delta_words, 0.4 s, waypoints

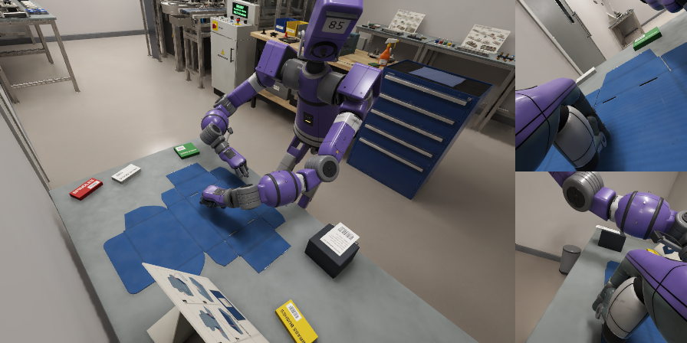R 19 704 827, 46 89 -3, 54 -31 -78, 0, tips 21 44 81, 17 47 124, 6 43 75, -10 40 66. L -107 725 661, -28 95 15, 83 32 -46, 0, tips 21 -44 80, 17 -46 124, 6 -44 74, -10 -40 67. Base. Camera 739, 6 63 77, 100 -10 0

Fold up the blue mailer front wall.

R left 2 near 2t500500500i500501501m500500500r500500500 L right 1 down 8 near 1 tipright 1t501500500i499496501m500500500r500500500 B500500500
